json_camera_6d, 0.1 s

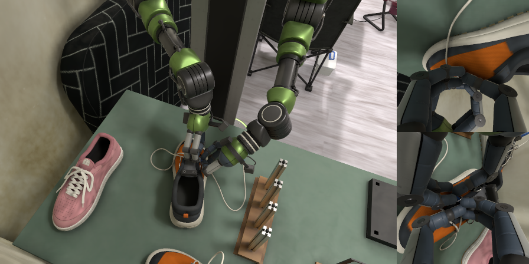R -11 82 786, -12 98 19, -32 14 -94, 0, tips 0 -3 129, 12 4 131, -12 4 131. L 13 87 794, -68 32 66, -40 60 -70, 0, tips 0 6 129, 12 -5 130, -12 -7 131. Base. Camera 790, 4 -56 -83
{"right": {"position": [-0.011, 0.082, 0.786], "rotation": [0.939, 0.174, -0.298, -0.323, 0.138, -0.936], "gripper": 0.000, "thumb": [0.000, -0.003, 0.129], "index": [0.012, 0.004, 0.131], "middle": [-0.012, 0.004, 0.131]}, "left": {"position": [0.013, 0.087, 0.794], "rotation": [0.618, 0.736, 0.277, -0.395, 0.596, -0.699], "gripper": 0.000, "thumb": [0.000, 0.006, 0.129], "index": [0.012, -0.005, 0.130], "middle": [-0.012, -0.007, 0.131]}, "base": [0.000, 0.000, 0.000]}

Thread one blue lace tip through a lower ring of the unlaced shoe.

{"right": {"position": [-0.011, 0.082, 0.786], "rotation": [0.939, 0.175, -0.297, -0.322, 0.138, -0.937], "gripper": 0.000, "thumb": [0.000, 0.000, 0.128], "index": [0.012, 0.001, 0.129], "middle": [-0.012, 0.001, 0.130]}, "left": {"position": [0.013, 0.088, 0.794], "rotation": [0.618, 0.735, 0.277, -0.395, 0.596, -0.699], "gripper": 0.000, "thumb": [0.000, 0.005, 0.129], "index": [0.012, -0.006, 0.130], "middle": [-0.012, -0.004, 0.130]}, "base": [0.000, 0.000, 0.000]}
